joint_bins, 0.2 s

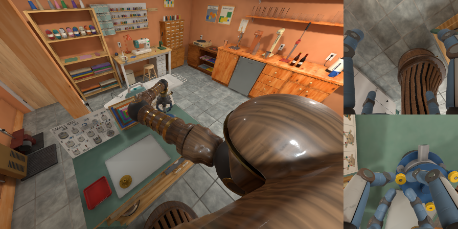R joints -17 76 98 69 -80 -77 156, 777 -457 1031, 0 0 -100, -86 51 0, 38, tips 0 -29 179, 29 0 179, 0 29 179, -29 0 179. L joints 2 -48 51 121 35 -86 150, 50 563 866, 0 0 -100, 97 23 0, 195, tips 0 110 179, 110 0 179, 0 -110 179, -110 0 179. Torso joints 546. Base. Head -36 46. Camera 99 -47 1792, 56 -41 -72, -59 -81 0

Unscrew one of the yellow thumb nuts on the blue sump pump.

130 127 132 123 127 132 153 48 128 128 128 127 128 128 128 127 128 129 128 128 128 128 128 128 128 128 128 255 128 128 128 128 128 128 128 128 128 128 128 128 128 128 128 128 128 128
